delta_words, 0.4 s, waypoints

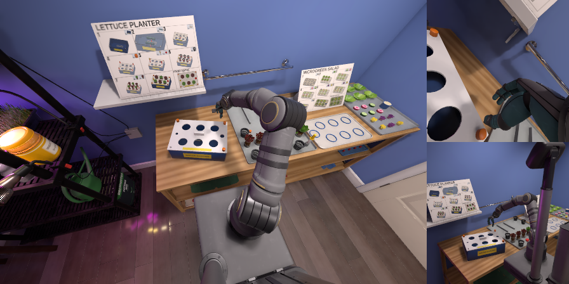R 38 595 624, 0 100 0, -26 0 97, 32, tips 13 17 105, 20 62 106, 5 61 105. Base. Head -13 55. Camera 1517, 0 82 58, 100 0 0

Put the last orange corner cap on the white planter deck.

R right 156 down 10 near 1 cw 4 close 1t500500500i500500500m500500500
